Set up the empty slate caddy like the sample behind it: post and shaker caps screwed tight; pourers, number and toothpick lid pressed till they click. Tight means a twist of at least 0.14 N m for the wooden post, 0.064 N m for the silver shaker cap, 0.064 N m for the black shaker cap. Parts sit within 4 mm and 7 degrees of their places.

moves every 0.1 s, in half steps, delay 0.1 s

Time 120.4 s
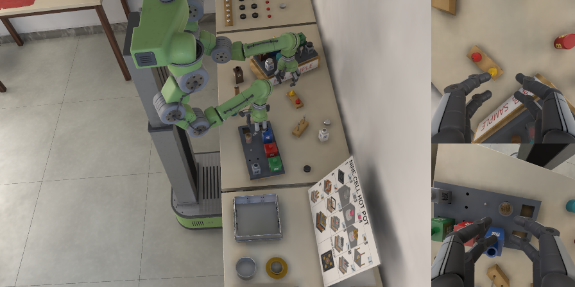C554 R508869534487599492457502590042t519471647i518529647m482524646r482475646e447819508 L547873609500600499407500536042t518529647i518471647m482471647r482529647e471816608

R588462506500452500500r500494501 L499502522
R596486506500446500500m500503500e579468532 L498500506e498504500
R606502507502438500500m500502500
R612508509502434498500
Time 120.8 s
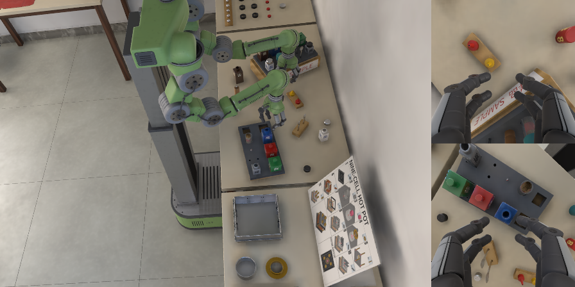C554 R529864535490599488425500567046t519469647i518531647m482530646r482470647e464812515 L548873612500600500406500533042t518529647i518471647m482471647r482529647e471816609

R616510507502434498500
R616510507500434498500
R616510507500432498500
R616512509502432496500
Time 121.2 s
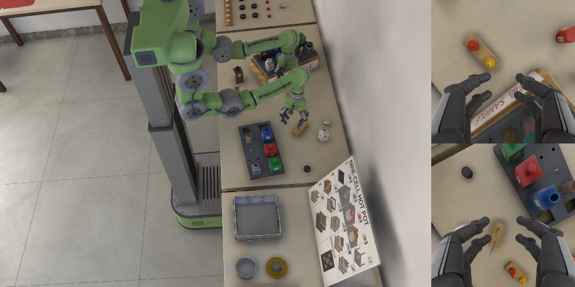C554 R554867537495599485403499523046t519469647i518531647m482531646r482470647e484808521 L548873612500600500406500533042t518529647i518471647m482471647r482529647e471816609

R614518507502434496500
R610526507502438498500
R590532506502448498500
R568536505502460496500
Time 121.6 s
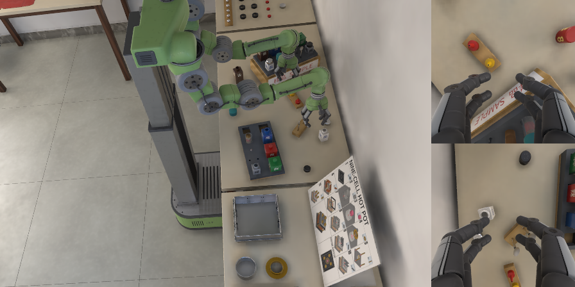C554 R577872538501599485402498479046t519469647i518531647m482531646r482469647e503801525 L548873612500600500406500533042t518529647i518471647m482471647r482529647e471816609

R538528504502476496500
R514516501502490496500
R502512500
R498512500
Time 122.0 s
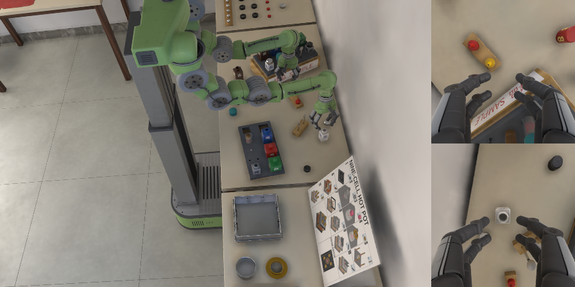C554 R583876538504599486405499468046t519469647i518531647m482531646r482469647e507800526 L548873612500600500406499533042t518529647i518471647m482471647r482529647e471816609

R498508500
R498506500
R498504500
hold
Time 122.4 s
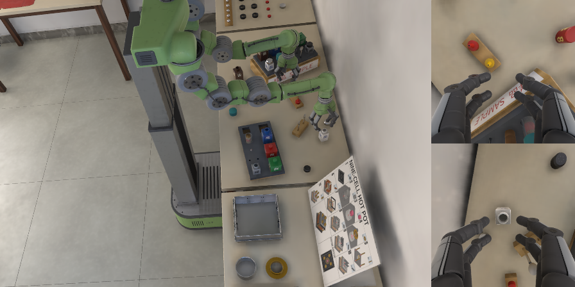C554 R583878538504599486405500469046t519469647i518531647m482531646r482469647e507801526 L548873612499600500406499533042t518529647i518471647m482471647r482529647e471816609

hold
hold
hold
hold
R498498498
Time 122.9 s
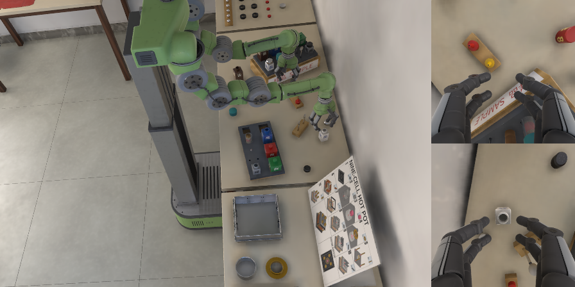C554 R583878538504599486405500469046t519469647i518531647m482531646r482469647e507801526 L548873612499600500406499533042t518529647i518471647m482471647r482529647e471816609

hold
L498500498
R496498498
L498498498
hold
R498500498
R498516500
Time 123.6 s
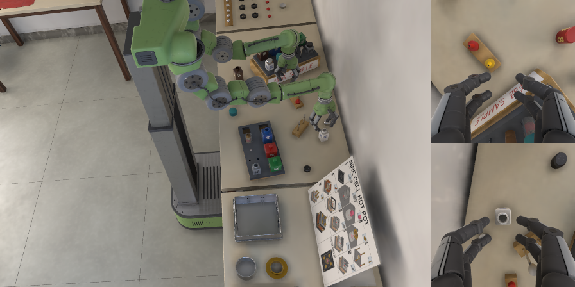C554 R583878538504599486405500469046t519469647i518531647m482531646r482469647e507801526 L548873611500600500406499533042t518529647i518471647m482471647r482529647e471816609

R498532502
R498536502
R498532500
R498526500
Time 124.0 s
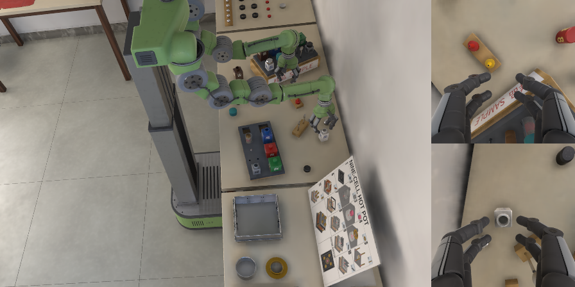C554 R583884538504599486405500468046t519469647i518531647m482531646r482469647e508801526 L548873611500600500406499533042t518529647i518471647m482471647r482529647e471816609

R496518500
R496508498
hold
hold
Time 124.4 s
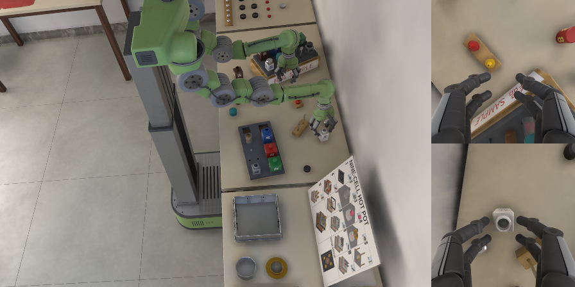C554 R583888538504599486405500469046t519469647i518531647m482531646r482469647e509802527 L548873611500600500406499533042t518529647i518471647m482471647r482529647e471816609

hold
Rt500506500i500494500m500495500r500506500
Rt500511500i500488500m500489500r500511500
Rt500512500i500487500m500488500r500512500
Rt500502499i500497499m500498499r500503499
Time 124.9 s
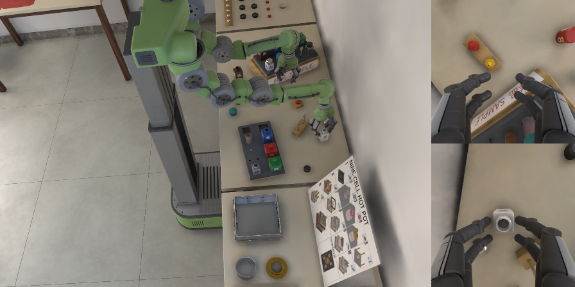C554 R583888538504599486405500469036t519475647i518526647m482527646r482474647e509802527 L548873611499600500406499533042t518529647i518471647m482471647r482529647e471816609

Rt500504498i500492497m500495498r500506498
Rt500509496i500485494m500490496r500511495
Rt500513495i500482493m500486495r500515494
Ri500483494r500511496
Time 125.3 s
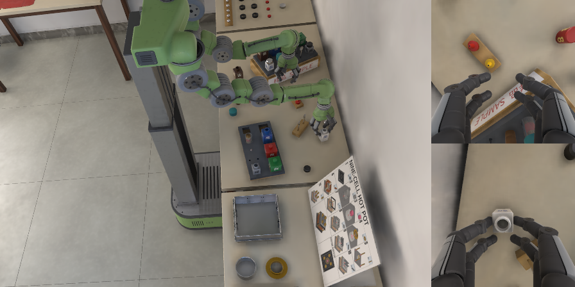C554 R583888538504599486405500469030t519477646i518523646m482518645r482483645e509802527 L548873611499600500406499533042t518529647i518471647m482471647r482529647e471816609

R496496500t500514496i500482494m500492498r500507498
R496492500m500496499
R490480498i500481494m500498500
R478462495
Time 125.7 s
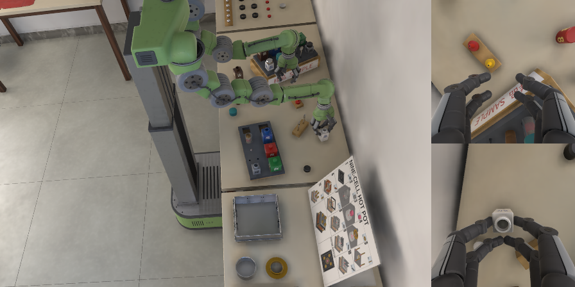C554 R583888538504599486405500469028t519478646i518523646m482508641r482494641e509802527 L548873611499600500406499533042t518529647i518471647m482471647r482529647e471816609

R458444492500502500500
R436428489500504500500
R424420490500504500500
R420420498500504502500
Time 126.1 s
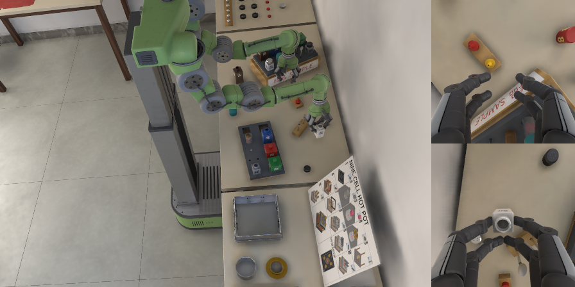C554 R575877537505599487405501470028t519478646i518523646m482508642r482494641e498806524 L548873611499600500406499533042t518529647i518471647m482471647r482529647e471816609

R418426506500504502500
R413434514500504502500
R411454520500504502500
R407480528498506504500
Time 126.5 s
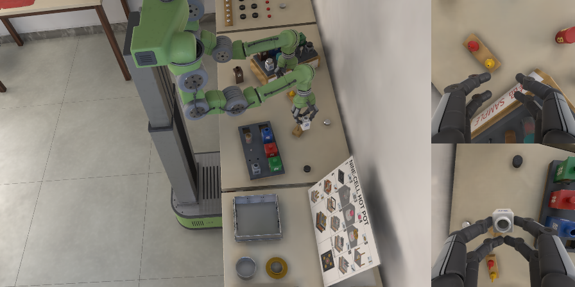C554 R558861538505599487404502472028t519478646i518523646m482508642r482494641e482807521 L548873611499600500406499533042t518529647i518471647m482471647r482529647e471816609

R404502534498506504500
R400516537500504502500
R398526537500504502500
R396528535500506502500
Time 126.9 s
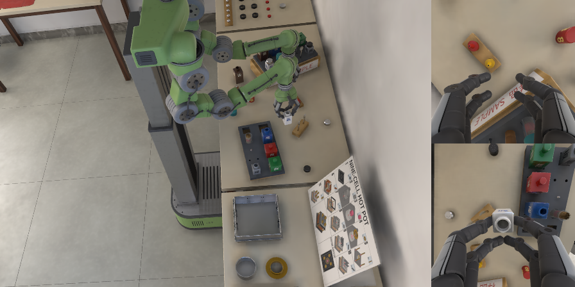C554 R538860545504599487403501476028t519478646i518523646m482508642r482494641e467810519 L548873611499600500406499533042t518529647i518471647m482471647r482529647e471816609

R396532531500506502500
R397536525500506502500
R397540515
R396542505500504502500
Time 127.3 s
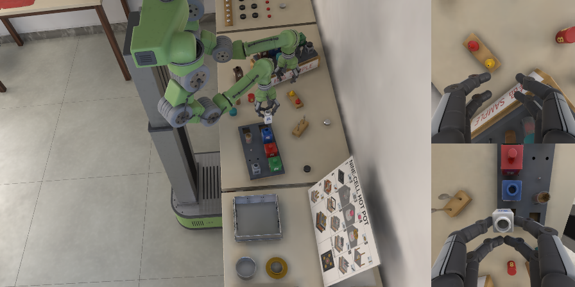C554 R516866552504599486402501480028t519478646i518523646m482508642r482494641e454814513 L548873611499600500406499533042t518529647i518471647m482471647r482529647e471816609

R404540498500504502500
R422534490502504502500
R446524490
R472516495
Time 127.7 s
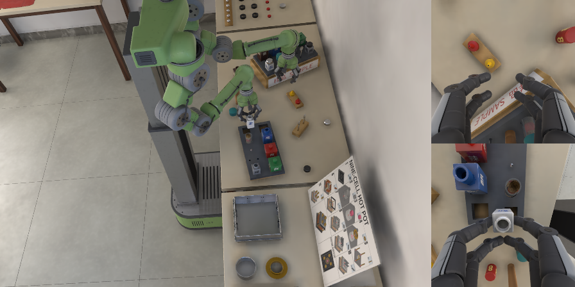C554 R497875553503599486402501482028t519478646i518523646m482508642r482494641e444817504 L548873611499600500406499533042t518529647i518471647m482471647r482529647e471816609

R490512500
R496512500
R498512500
R498510500
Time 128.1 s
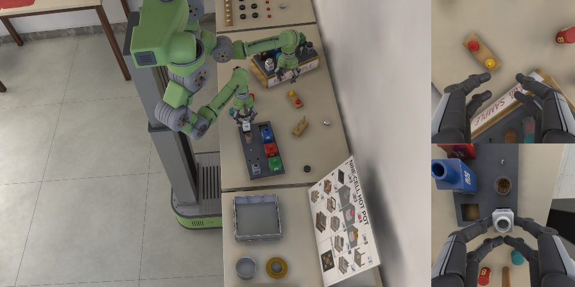C554 R493878552502599487402500483028t519478646i518523646m482508642r482494641e442818501 L548873611499600500406499533042t518529647i518471647m482471647r482529647e471816609

R498506500
R498504500
hold
hold
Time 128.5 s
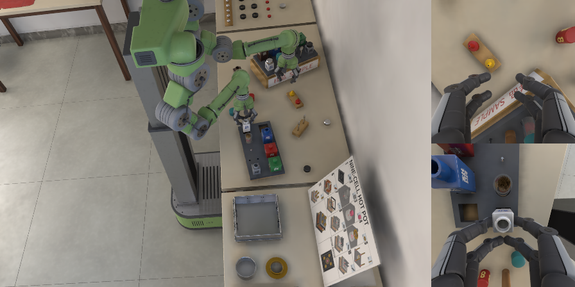C554 R493880552502599487402500483028t519478646i518523646m482508642r482494641e442819502 L548873611500600500406499533042t518529647i518471647m482471647r482529647e471816609

hold
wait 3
R496500498500502498500
R496502498
R496506500498500498500
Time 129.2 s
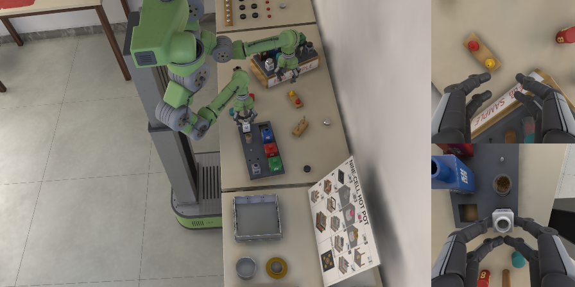C554 R493880552503599487401500483028t519478646i518523646m482508642r482494641e442819501 L548873611499600500406499533042t518529647i518471647m482471647r482529647e471816609

R498508500
R498510500
R498510500
R498510500
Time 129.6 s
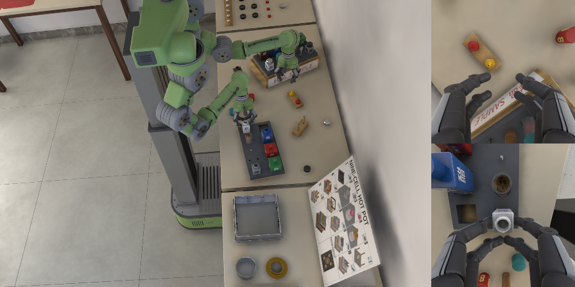C554 R493882552503599486401501483028t519478646i518523646m482508642r482494641e442820501 L548873611499600500406499533042t518529647i518471647m482471647r482529647e471816609

R500510500
R500510500
R498510500
R498510498
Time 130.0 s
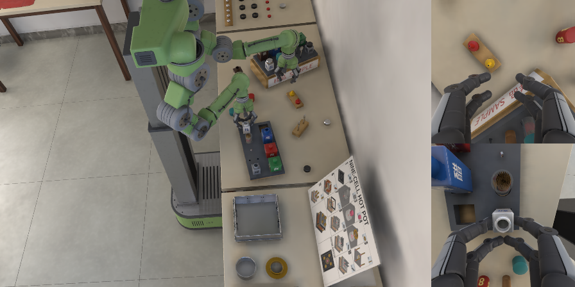C554 R493885552503599486401501483028t519478646i518523646m482508642r482494641e442820501 L548873611500600500406499533042t518529647i518471647m482471647r482529647e471816609

R498510498
R498506500
hold
hold
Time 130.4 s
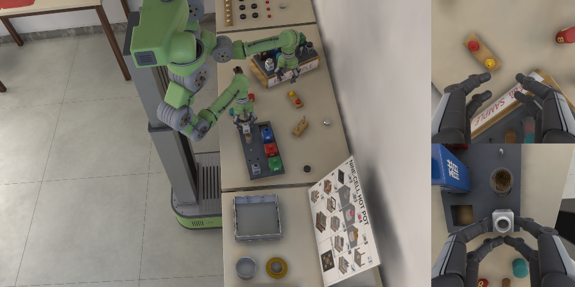C554 R493886552503599486401501483028t519478646i518523646m482508642r482494641e442821501 L548873611499600500406499533042t518529647i518471647m482471647r482529647e471816609

Rt500512496i500483495 L498494500
R498500498t500506498i500492498m500499500r500501500 L500488502
Rt500499500i500500501m500501500r500499500 L506466510500498500500
R498498500i500501500 L513444521500494500500
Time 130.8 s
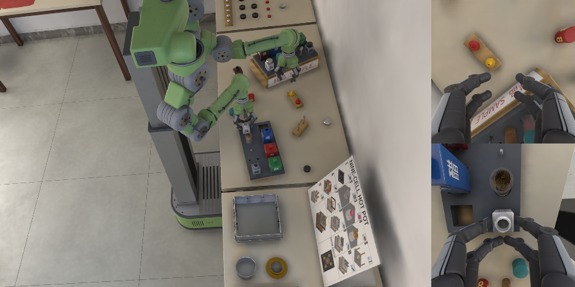C554 R493886552503599486401501483030t519477647i518524647m482508642r482494642e442821501 L548870612500600500406499533042t518529647i518471647m482471647r482529647e472815609

R498484500t500498500i500502500m500502500r500498500 L520424535500492500500
R500470500t500498500i500502499m500503500r500497500 L528412543500490500500
R504464506t500496499i500503499m500504500r500496500 L532406548500490500500
R513468515500496500500t500495500i500506500m500514503r500485503 L530406549500490500500
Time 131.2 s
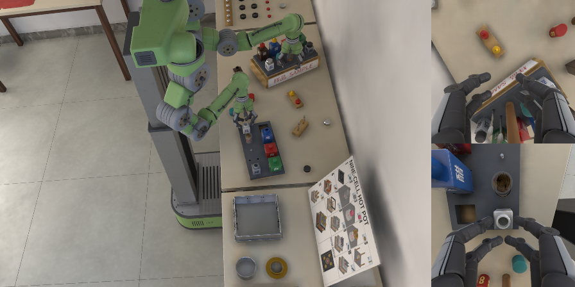C554 R493882552503599486401501483035t519475647i518526647m482510642r482491641e442820501 L553855619500600500404500527042t518529647i518471647m482471647r482529647e477809611

R536468536502488500500t500497500i500504500m500515504r500483504 L532408552500490500500
R559470557504480500500i500501500m500514503r500485504 L534412554500488500500
R573482569504476502500m500508502r500491502 L539422562500486500500
R579496574504474502500r500495501 L543438566500486500500
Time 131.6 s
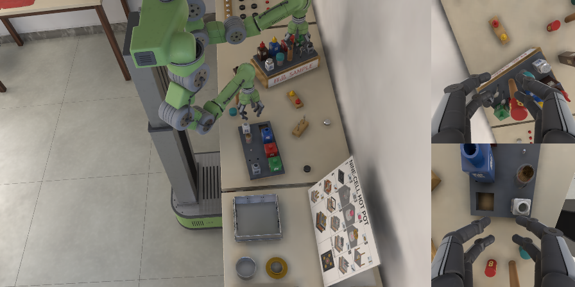C554 R503876561504599488404501473042t519471646i518529646m482525645r482475645e448819508 L561836631500600500402500519042t518529647i518471647m482471647r482529647e487796616

R579502574506474502500m500503501 L541462562500486500500
R579504574508474502500e536500538 L534484554502488498500e535464528
R577506572508474502500e569484567 L526496543502490498500
R577506574504474502500 L517498531502494498500
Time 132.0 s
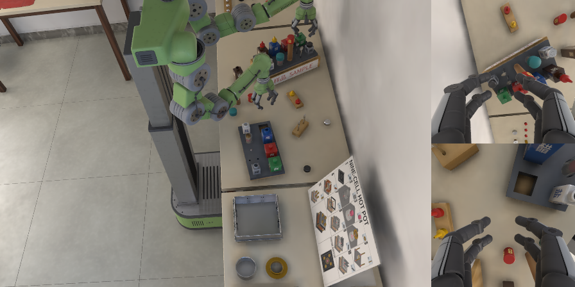C554 R520877577504600493411500455042t519471646i518529646m482529646r482472646e462818524 L570829644500600499400500510042t518529647i518471647m482471647r482529647e497786622

R579506574506474502500 L509500514
R579508572508476502500
R581506572508474502500
R577506572506474502500
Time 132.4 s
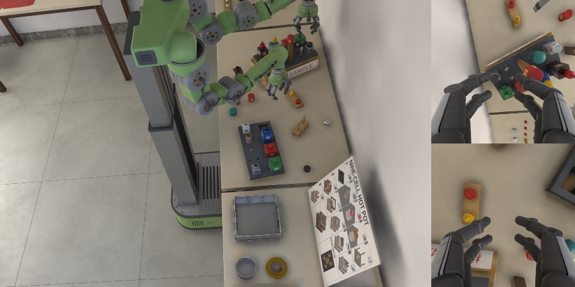C554 R540879595501600497422499437042t519471646i518529646m482529646r482472646e484809543 L572829647500600500400500508042t518529647i518471647m482471647r482529647e500784625

R563506559506480500500 L496498498
R548506544506484500500
R525506523
R508504508
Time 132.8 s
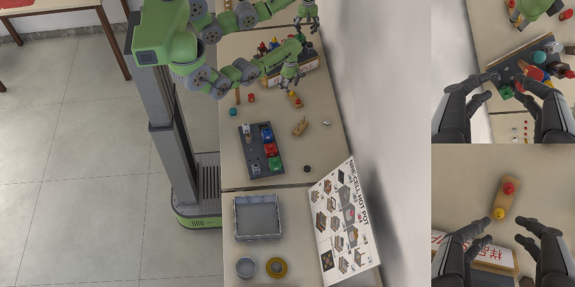C554 R551880605499600499430499428042t519471646i518529646m482529646r482472646e495800553 L572830647500600500400500508042t518529647i518471647m482471647r482529647e499784625

R498508500
R498510498
R496510498
R498504498
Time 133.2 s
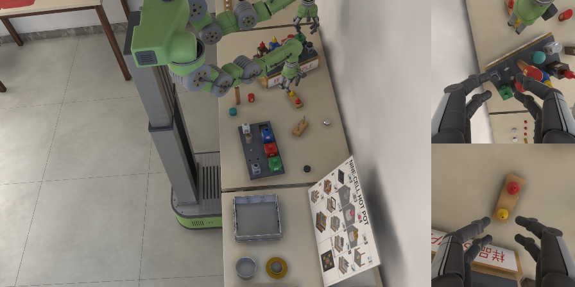C554 R551883606500600500430500428042t519471646i518529646m482529646r482472646e497798555 L572829647500600500400500508042t518529647i518471647m482471647r482529647e499784625

R498502498 L498498498500498500500
L498498498
hold
hold
hold
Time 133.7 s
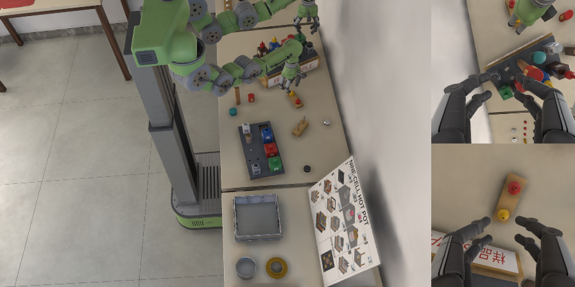C554 R551883606500600500430500428042t519471646i518529646m482529646r482472646e497798555 L572829647500600500400500507042t518529647i518471647m482471647r482529647e499784625

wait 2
L496498496
R496496496
hold
R496498496
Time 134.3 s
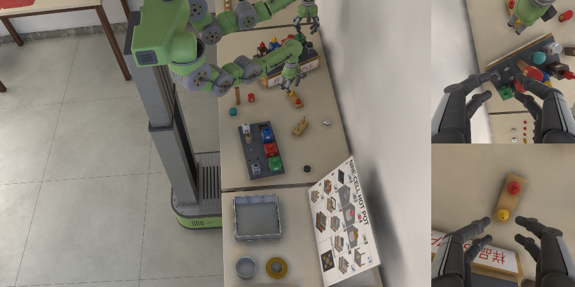C554 R551883605500600500430500428042t519471646i518529646m482529646r482472646e497799554 L572829647500600500400500507042t518529647i518471647m482471647r482529647e499784624

hold
R498498498500498500500t500503500i500498500m500497500r500502500
R496500500t500505500i500496500m500495500r500504500
R494506500500498500500i500496500
R494520500t500505500i500496500m500495500r500504500
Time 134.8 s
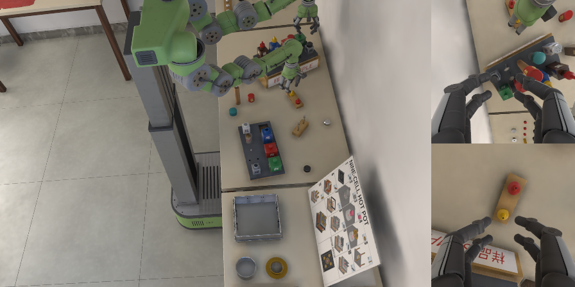C554 R551883606500600500431500427036t519475646i518527646m482526646r482474646e497798555 L572829647500600500400500507042t518529647i518471647m482471647r482529647e499784624

R498530498t500505500i500496500m500495500r500504500
R498530498i500496500
R498520498t499500500i500499500m500499500r500501500
R496508498t500503499i500495499m500495499r500505499
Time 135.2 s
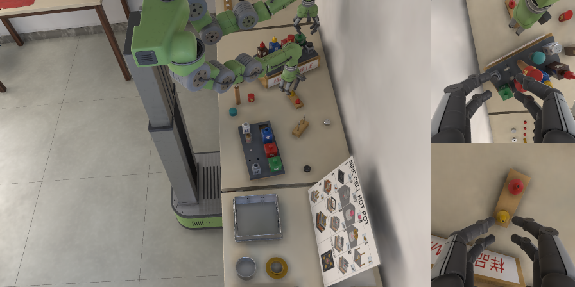C554 R551890606500600499431499427026t519480646i518522646m482521646r482478646e499796557 L572829647500600500400500507042t518529647i518471647m482471647r482529647e499784624

R496502496t500500501i500499500m500499500r500501500
Rt500502499i500497499m500497499r500502499
Rt500499501i500500501m500501501r500500501
Rt500499500
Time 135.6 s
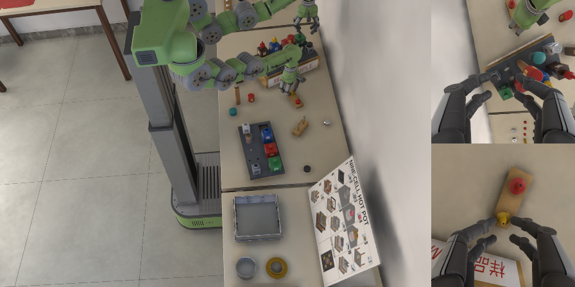C554 R551891606500600499431500427022t518481646i518520646m482518646r482480645e499796557 L572829647500600500400500507042t518529647i518471647m482471647r482529647e499784624

hold
Rt500505500i500496500m500495500r500504500
Ri500495500r500505500
Rt500505500i500495500m500494500
R496496496t500505500i500495500m500494500r500504500
Rt500505500i500495500m500495500r500505500
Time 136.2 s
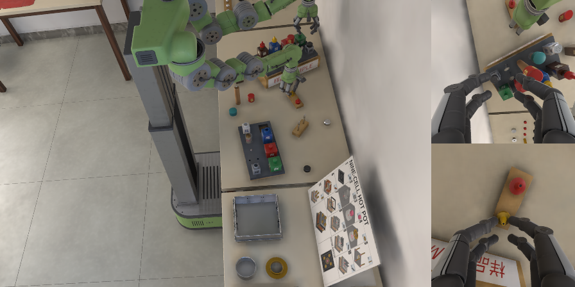C554 R551891606500600500431500427014t518486647i518516647m482514647r482484646e499796557 L572829647500600500400500507042t518529647i518471647m482471647r482529647e499784624

Rt500505500i500495500m500494500
Rt500501500i500499500m500494500r500505500
Ri500499499m500494499r500505500
Rr500505500
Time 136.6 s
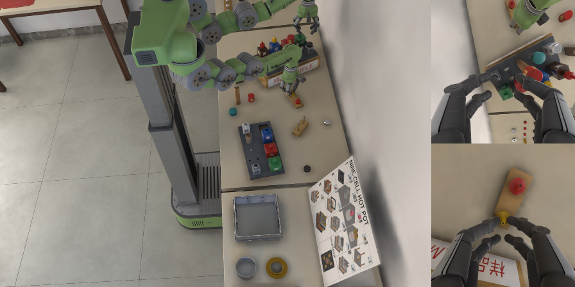C554 R551890606500600500431500427010t518488647i518514648m482509647r482489647e499796557 L572829647500600500400500507042t518529647i518471647m482471647r482529647e499784624

Rm500497500r500505500
Rt500503499i500496499m500498499r500502499
Rt500507497i500490496m500492496r500507496
Rt500510496i500485494m500487493r500512494
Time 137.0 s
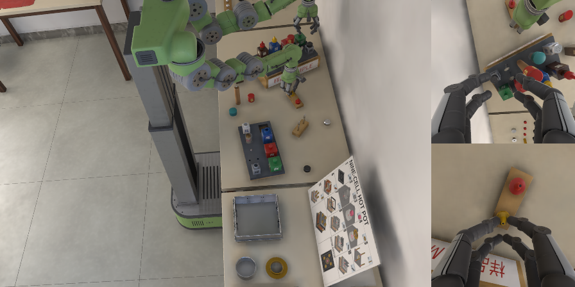C554 R551890606500600499431500427010t518488647i518514647m482506647r482492647e499796557 L572829647500600500400500507042t518529647i518471647m482471647r482529647e499784624

Rt500511495i500483493m500485493r500514493
Rm500486493
hold
R496492496
R496480496
R494472490
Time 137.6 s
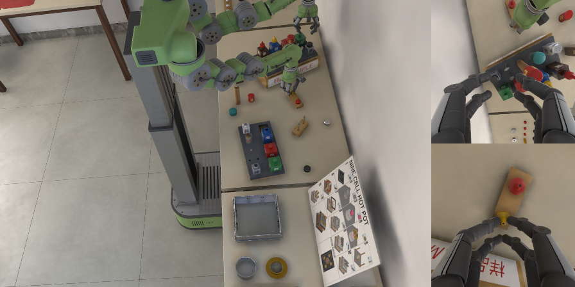C554 R551890606500600499431500427009t518489647i518514647m482504646r482493646e499797557 L572829647500600500400500507042t518529647i518471647m482471647r482529647e499784624

R489470479500504500500
R478470455500508500500
R463468428500514500500e445568429
R454466410500520500500
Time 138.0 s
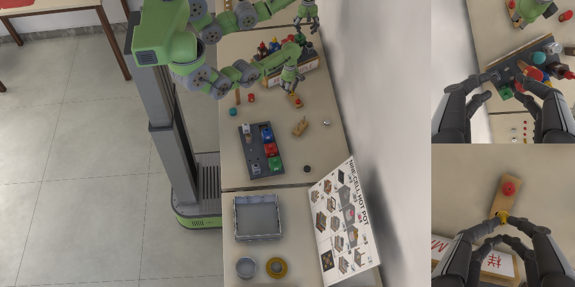C554 R549884602500600500429500429009t518489647i518515647m482504646r482493646e493803550 L572829647500600500400500507042t518529647i518471647m482471647r482529647e499784624

R451464402500522500500
R453464402500520502500
R455466402498520502500
R454466404498522502500
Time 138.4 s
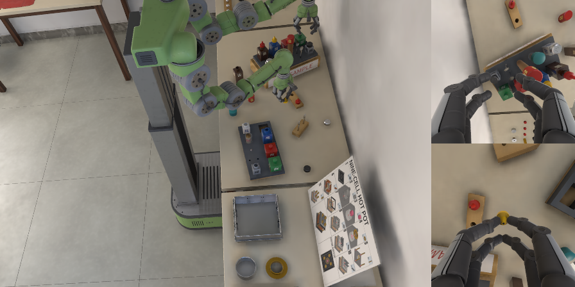C554 R539877582501600501420501440009t518489647i518515647m482504646r482493646e478815533 L572829647500600500400500507042t518529647i518471647m482471647r482529647e499784625

R454468406498522502500
R454468404498520502500
R455466402498520502500
R453466402498520502500
